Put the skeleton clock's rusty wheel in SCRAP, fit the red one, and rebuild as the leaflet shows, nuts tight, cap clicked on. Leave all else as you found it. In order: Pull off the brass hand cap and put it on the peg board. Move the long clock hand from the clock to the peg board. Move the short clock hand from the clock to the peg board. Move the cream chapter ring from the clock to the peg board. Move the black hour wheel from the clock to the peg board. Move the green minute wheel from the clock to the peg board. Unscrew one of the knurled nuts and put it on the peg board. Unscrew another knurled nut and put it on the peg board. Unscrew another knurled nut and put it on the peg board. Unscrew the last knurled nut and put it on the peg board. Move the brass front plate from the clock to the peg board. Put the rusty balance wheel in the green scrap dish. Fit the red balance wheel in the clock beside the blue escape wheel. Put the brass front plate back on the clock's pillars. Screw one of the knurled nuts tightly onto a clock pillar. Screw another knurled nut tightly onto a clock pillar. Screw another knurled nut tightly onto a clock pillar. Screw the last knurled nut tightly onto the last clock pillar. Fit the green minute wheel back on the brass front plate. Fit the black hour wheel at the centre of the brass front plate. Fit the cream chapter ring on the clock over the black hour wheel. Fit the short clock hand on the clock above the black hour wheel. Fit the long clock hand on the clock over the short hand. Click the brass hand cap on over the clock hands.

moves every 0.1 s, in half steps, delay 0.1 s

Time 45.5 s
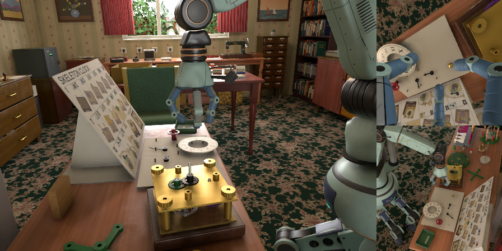C519 R503554405500600501419500442056t500455646i528516635m473516634e582459425

R492500395497528499500t500513490i495497499m505497499
R493502397500528500500t500510494i495497500m505497500
R492506400500528500500t500507498
R492514403497528499500t500505499
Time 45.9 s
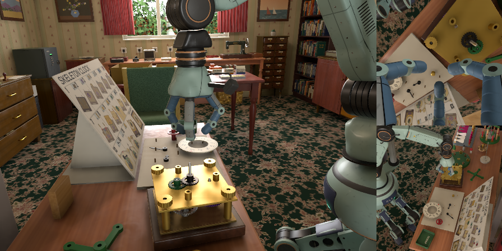C519 R501554382500600501408500460034t500471633i520512633m480511633e576462417

R494524429497522499500t500504500
R497528461498514501500t500505500
R498518483498508501500t500504499i497498498m503499498
Rt500503500i499500500m500500499
